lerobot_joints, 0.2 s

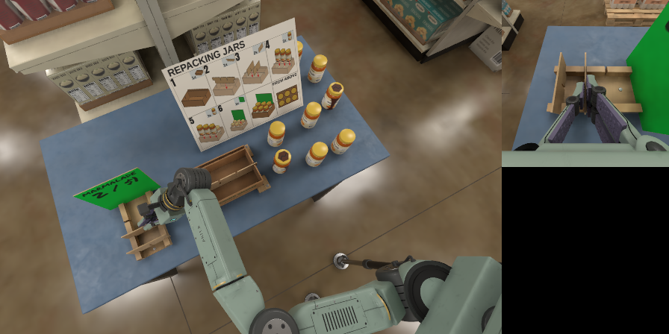R joints -58 107 97 85 119 88 -96, 848 314 73, 29 68 -68, 92 -39 0, 2. Torso joints 591. Base. Camera 563 184 823, 21 -25 -94, -76 -65 0
{"j1.pos": -57.9, "j2.pos": 107.3, "j3.pos": 96.9, "j4.pos": 85.5, "j5.pos": 119.4, "j6.pos": 88.4, "j7.pos": -96.0, "grip.pos": 2, "t1.pos": 590.6, "forward.pos": 0.0, "left.pos": 0.0, "turn_left.pos": 0.0}

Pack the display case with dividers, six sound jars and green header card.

{"j1.pos": -58.0, "j2.pos": 108.2, "j3.pos": 96.0, "j4.pos": 84.9, "j5.pos": 118.5, "j6.pos": 89.0, "j7.pos": -94.9, "grip.pos": 0, "t1.pos": 590.6, "forward.pos": 0.0, "left.pos": 0.0, "turn_left.pos": 0.0}
